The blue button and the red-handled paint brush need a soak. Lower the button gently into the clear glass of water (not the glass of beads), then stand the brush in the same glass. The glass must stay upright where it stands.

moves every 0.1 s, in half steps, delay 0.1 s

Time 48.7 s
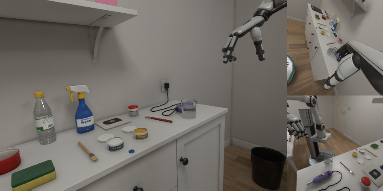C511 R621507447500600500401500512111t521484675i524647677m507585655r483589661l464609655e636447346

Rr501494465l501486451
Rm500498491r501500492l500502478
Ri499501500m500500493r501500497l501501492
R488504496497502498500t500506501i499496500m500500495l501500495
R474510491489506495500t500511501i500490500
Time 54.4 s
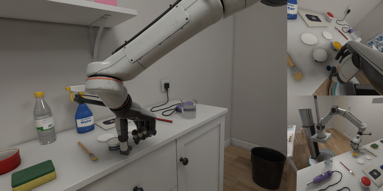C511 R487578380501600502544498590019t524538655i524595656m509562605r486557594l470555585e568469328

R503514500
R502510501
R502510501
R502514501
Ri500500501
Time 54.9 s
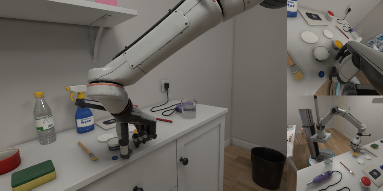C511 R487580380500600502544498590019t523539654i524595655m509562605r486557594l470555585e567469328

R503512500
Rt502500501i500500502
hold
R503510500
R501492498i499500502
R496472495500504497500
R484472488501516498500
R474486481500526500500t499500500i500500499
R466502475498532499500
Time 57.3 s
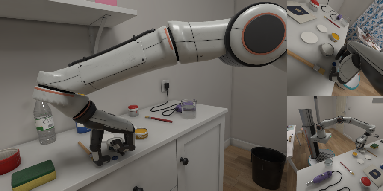C511 R472580370502600501578498563019t524539655i524595657m509562605r486557594l470555585e549497328

hold
R503500500
hold
R503502500
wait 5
Ri500500501
hold
Rt500499500
hold
hold
R502502501500500500500t500505500i500495500
hold
R501500498
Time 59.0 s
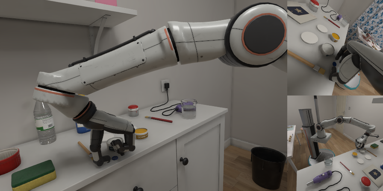C511 R472580370502600502578498562016t524540655i524593656m509562605r486557594l470555585e549497328

R501500498i501495500
Rt500501500
Rt500502500i500496500
R503502500t500503500i500496500
Rt500504500i500496501
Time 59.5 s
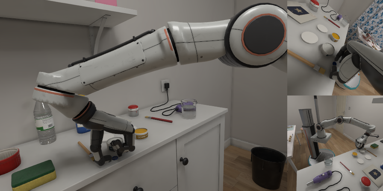C511 R472580370502600502578498563009t524544655i525587656m509561605r486557594l470555585e549497328

Rt500504500i500496501
R502500501t500504500i500496501
Rt500499500i500499500
Rt501501499i501498499m500500499r500500499l500500499
Rt501503498i501497498m500500496r500500496l500500496
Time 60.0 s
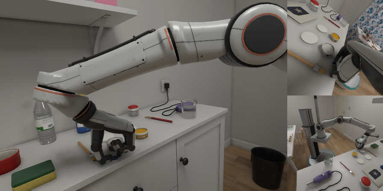C511 R472580370502600502578498562005t524547655i525583657m509561605r486557594l470555585e549497328

Rm500500495l501500496
Rt500504499i500497499m500500495r500500496l501501496
Rm500500495r500500496l501501496
Rm500500496r500500496
Rm500500496r500501496l500501497
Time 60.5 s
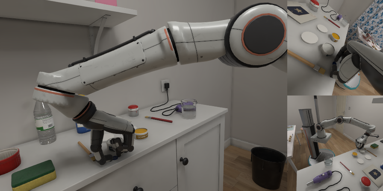C511 R472580370502600501578498563004t524547655i526583656m509562598r486557588l470556579e549497328

Rm500500496r500501496l500501497
hold
Rm500501497r499501497l500501498
R503496500
R503486500t501504498m500501499r499502499
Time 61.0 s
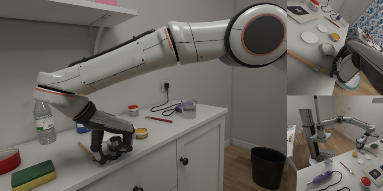C511 R472580370502600501578498563005t524547655i526583656m509562592r486558582l469558575e549497328

R508476506
R518468516
R532462531
R548452547
R559444558
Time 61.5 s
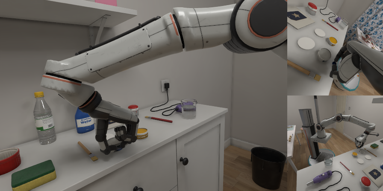C511 R477573375501600501578498563005t525547654i525583657m509563592r485559582l469558574e552490329

R564440561
R566440562
R565442564
R565446564
R568450566
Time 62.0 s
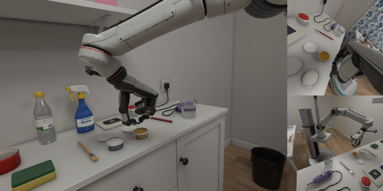C511 R493557391501600501578499563005t525547654i525583657m509563592r485559582l469558574e566472334

R571458569
R572470572500500500500
R572482572t500504499i501495498r500501499
R575490574
R577496575
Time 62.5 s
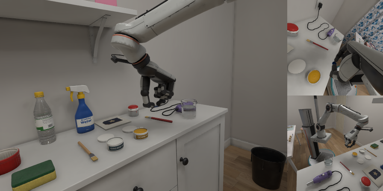C511 R512549410500600500578500563005t524547655i526583657m509563592r486560582l469558574e579462340

R577498575
R577498575
R573498573
R573498573
R575498574
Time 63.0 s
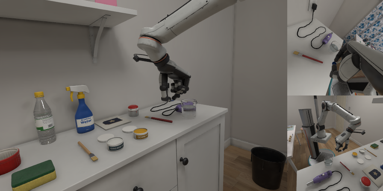C511 R533549431500600500578500563005t524547655i526583657m509563592r486560582l469558574e589457345

R574498571
R573500570502502501500
R568506566
R558514559
R546518546
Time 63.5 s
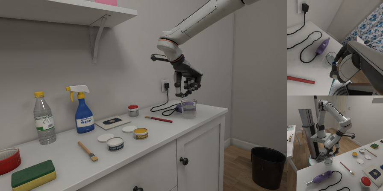C511 R552551450499600499578501562005t524547655i526583657m509563592r486560582l469558574e596456351

R536518536
R522514521
R510506507
hold
Rt500503499i500497499m500500501r500500501
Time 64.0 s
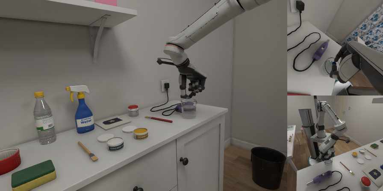C511 R559554457500600500578501562005t524547655i526583657m509563592r486560582l469558574e598458355

Ri500498499m500500502r500499502l501499502
Rm500500503r500499503
Rm500500503l501499502
R501498496r500500502l500500502
hold
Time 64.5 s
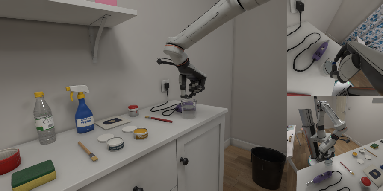C511 R559554457500600500578500562005t524547655i525583657m509563595r486559585l470557577e598458355

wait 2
R500500497
R500504497498498499500
R501506496
R502508497
R502508497
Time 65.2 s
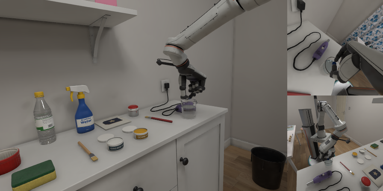C511 R558555456500600499578500563005t524547655i525583657m509563595r486559586l469557578e598458355

R501508498
R501506498
R501504498
R501502498
hold
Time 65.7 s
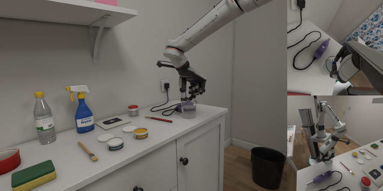C511 R558558456500600499578500563005t524547655i525583657m509563595r486559586l469557578e597458355

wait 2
Rt500501499i500499499
Rt501500500i500499500
Rt500499500i500501500
Rt500498500i500502500
Rt500497500i500504500
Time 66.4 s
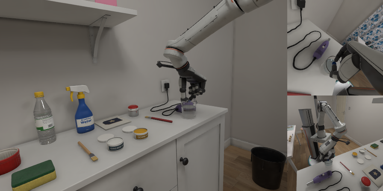C511 R558558456500600499578500563005t525547655i525583657m509563595r486559586l469557578e597458356

Rt500495500i499507500m500499504r500500503l500500502
Rm500498505r500498505
Rt500498500m500499508r500497505l500500502
Rr500498504l500500502
Ri500501500r500500503l500500502
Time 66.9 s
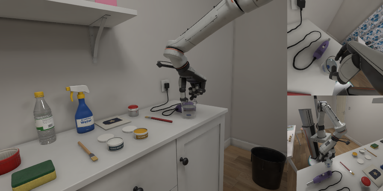C511 R558558456500600500578500563013t525542655i525590657m509561601r486557590l469557580e597458356

R500488497m500501502l501500502
R500470497l501500502
R483460490502496501500r500500501
R452464480503492500500l500499501
R428478473501488498500l500499501
